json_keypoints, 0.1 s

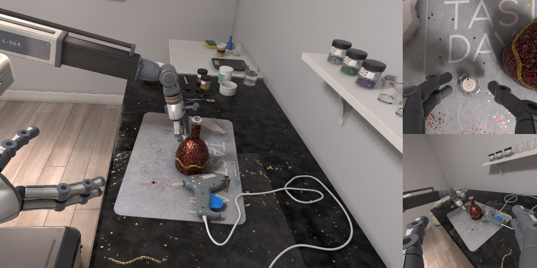R 474 -359 370, 58 80 -17, 76 -60 -25, 126, tips 0 -75 146, 12 74 147, -12 74 147. L 726 179 43, 28 -8 -96, -24 -97 1, 55, tips 0 37 146, 12 -35 147, -12 -35 147. Camera 617 -738 690, 16 81 -56, 99 -11 11
{"right": {"points": [404.2, -454.9, 390.4, 418.6, -315.2, 388.6, 529.2, -403.5, 352.3], "thumb": [0.0, -74.9, 145.6], "index": [11.5, 73.6, 146.7], "middle": [-11.5, 73.6, 146.7]}, "left": {"points": [693.1, 188.2, 158.3, 717.3, 142.6, 43.7, 735.4, 215.5, 43.1], "thumb": [0.0, 36.8, 145.5], "index": [11.5, -35.4, 146.7], "middle": [-11.5, -35.4, 146.7]}}

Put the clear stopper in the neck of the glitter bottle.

{"right": {"points": [403.9, -454.7, 390.6, 418.3, -315.0, 388.7, 529.0, -403.3, 352.5]}, "left": {"points": [693.9, 188.0, 153.6, 719.4, 146.9, 38.9, 735.3, 210.8, 38.4], "thumb": [0.0, 31.8, 145.5], "index": [11.5, -30.3, 146.7], "middle": [-11.5, -30.3, 146.7]}}
